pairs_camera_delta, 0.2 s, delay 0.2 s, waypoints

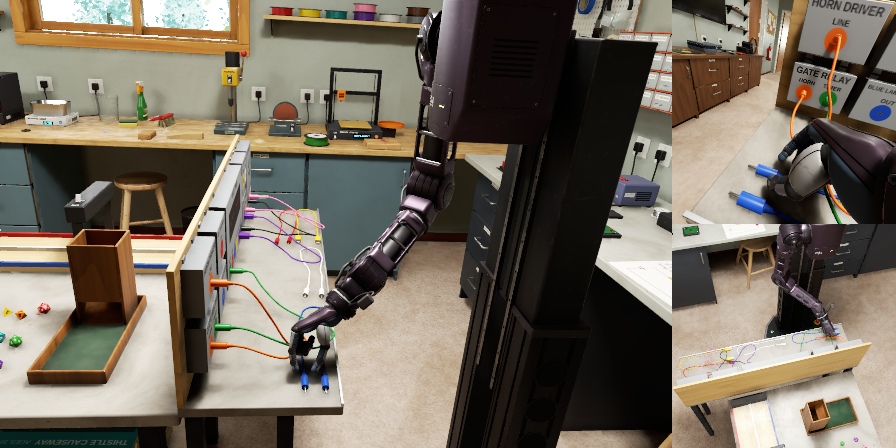R -56 261 900, -11 98 -14, -99 -12 -7, 11, tips 13 22 104, 13 56 106, 6 36 62, -8 34 55, -18 33 50. Base. Camera 611, 6 -93 -38

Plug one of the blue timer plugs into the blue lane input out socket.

position x=+0 y=+20 z=-2 rotation rx=-0.3 ry=+0.7 rz=+0.2 grip=+1 thumb thumb_x=+0 thumb_y=+0 thumb_z=+0 index index_x=+0 index_y=+0 index_z=-1 middle middle_x=+0 middle_y=+0 middle_z=+0 ring ring_x=+0 ring_y=+0 ring_z=-1 little little_x=+1 little_y=+0 little_z=-1 | base forward=+0 left=+0 turn_left=+0.0
